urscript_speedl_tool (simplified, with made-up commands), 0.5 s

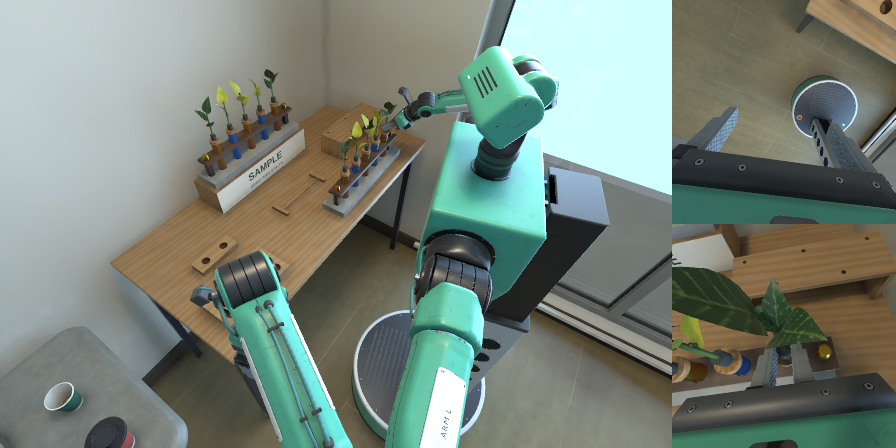R 216 827 1280, -60 70 39, 55 0 84, 17. L -123 630 265, 0 100 0, 35 0 94, 110. Base. Camera 1852, 0 75 66, 100 0 0

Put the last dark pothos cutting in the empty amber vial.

right: speedl(in_tool([0.000, 0.000, 0.000, 0.00, 0.00, 0.00]), a=5)
right: rq_move(164)
left: speedl(in_tool([0.000, 0.000, 0.000, 0.00, 0.00, 0.00]), a=5)
left: rq_move(0)
set_base([0.000, 0.000, 0.000])
